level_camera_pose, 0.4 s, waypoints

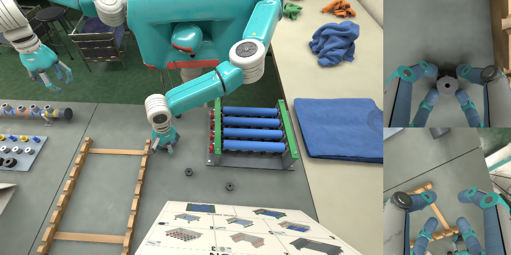R -440 416 464, 0 100 -1, 96 1 27, 40, tips 0 -27 123, 27 0 123, 0 27 123, -27 0 123. L -113 642 356, -1 100 0, -90 -1 -43, 37, tips 0 25 123, 25 0 123, 0 -25 123, -25 0 123. Base. Camera 1417, -3 83 56, 100 3 0
R390604366500600499596501527040t500500500i500500500m500500500r500500500 L472660339499600500410499457037t500500500i500500500m500500500r500500500 B500500500

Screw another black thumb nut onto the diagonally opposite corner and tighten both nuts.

R390604366499600499596501527041 L472660339499600500409499458037 B500500501
